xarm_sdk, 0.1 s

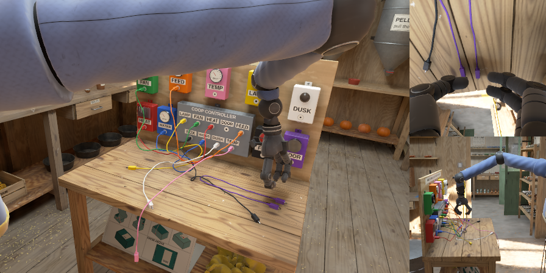R 826 -485 66, -3 -26 -96, 99 -11 0, 34, tips 0 -29 159, 15 27 160, -15 28 160. Base. Camera -6 -683 542, 80 48 -37, 54 -84 8
arm.set_servo_cartesian([825.6, -485.4, 66.1, 179.9, 15.4, 83.6])
arm.set_gripper_position(190)
arm.move_thumb(0.0, -29.1, 158.9)
arm.move_index(15.2, 27.2, 159.6)
arm.move_middle(-15.2, 27.8, 159.7)
base.move(0.0, 0.0, 0.0)

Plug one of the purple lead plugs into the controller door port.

arm.set_servo_cartesian([823.1, -496.2, 39.0, 180.0, 15.3, 74.4])
arm.set_gripper_position(189)
arm.move_thumb(0.0, -29.8, 159.8)
arm.move_index(15.2, 27.0, 159.7)
arm.move_middle(-15.2, 28.0, 159.7)
